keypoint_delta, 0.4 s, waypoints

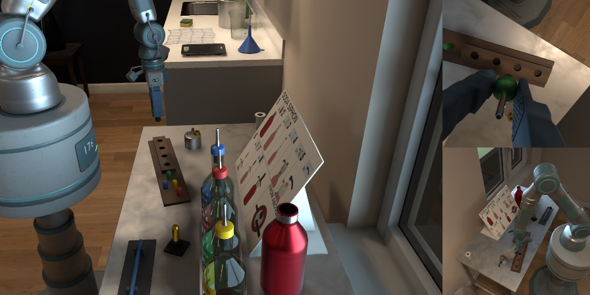R -216 538 1189, 0 100 1, -26 -1 96, 28. Base. Camera 707, -1 50 87, 100 1 0

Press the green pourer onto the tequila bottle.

R521438397492499525507499471 B500500500
